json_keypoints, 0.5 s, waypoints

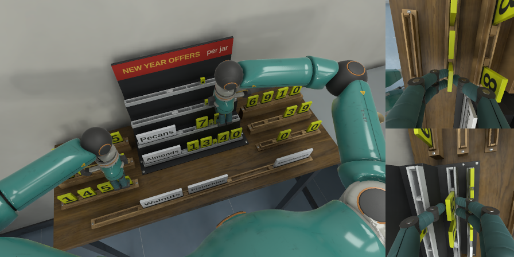R 516 -93 125, 20 -3 -98, -98 4 -20, 18, tips 0 -17 145, 12 18 146, -12 18 146. L 422 269 64, 0 0 -100, 100 -2 0, 3, tips 0 11 145, 12 -8 146, -12 -9 146. Base. Camera 56 124 803, 54 -14 -83, -31 -95 -4
{"right": {"points": [492.1, -89.4, 243.0, 534.7, -93.7, 129.3, 497.5, -92.3, 121.6], "thumb": [0.0, -17.0, 145.1], "index": [11.5, 18.2, 146.1], "middle": [-11.5, 18.2, 145.8]}, "left": {"points": [421.7, 268.8, 184.3, 433.3, 268.7, 64.3, 410.4, 269.1, 64.2], "thumb": [0.0, 11.2, 144.9], "index": [11.5, -8.5, 146.3], "middle": [-11.5, -9.1, 146.1]}, "base": [0.0, 0.0, 0.000]}

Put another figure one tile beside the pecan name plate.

{"right": {"points": [491.5, -89.3, 244.2, 536.9, -93.7, 131.0, 494.2, -92.1, 122.3], "thumb": [0.0, -22.4, 145.2], "index": [11.5, 20.4, 146.6], "middle": [-11.5, 20.2, 146.4]}, "left": {"points": [421.8, 266.8, 203.8, 432.0, 266.8, 83.8, 412.0, 267.1, 83.8], "thumb": [0.0, -2.5, 138.5], "index": [11.5, 2.7, 141.7], "middle": [-11.5, 0.2, 141.8]}, "base": [-0.1, 0.2, 0.000]}
